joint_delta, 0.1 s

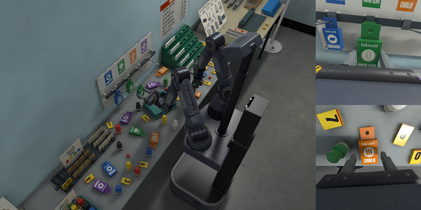R joints -26 31 -49 133 14 19 -35, 310 -276 62, 0 0 -100, 9 -100 0, 64. L joints -44 65 -29 118 28 -77 3, 574 66 185, 100 0 0, 0 -100 0, 53. Torso joints 512. Base. Camera -203 1014 1533, 35 -53 -77, -83 -56 0

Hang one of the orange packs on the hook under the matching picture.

R537517534500512474488500 L508501496478495517494497 B500500500
